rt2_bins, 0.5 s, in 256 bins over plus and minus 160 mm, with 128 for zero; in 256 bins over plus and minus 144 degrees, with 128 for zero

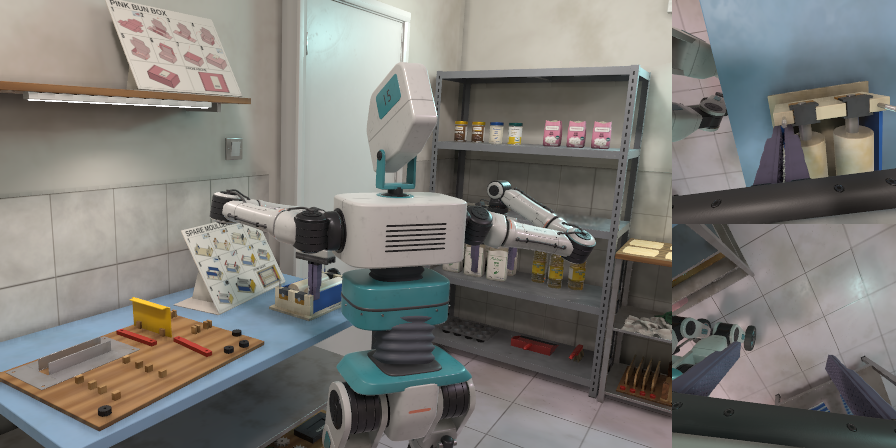R 220 -439 172, 0 0 -100, 0 -100 0, 128. L 365 132 72, 0 0 -100, 82 57 0, 4. Base. Camera -1252 620 635, 93 -32 -19, -32 -95 3

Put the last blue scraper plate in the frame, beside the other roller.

0 128 128 128 128 128 128 0 128 128 130 128 128 128 217 128 128 128
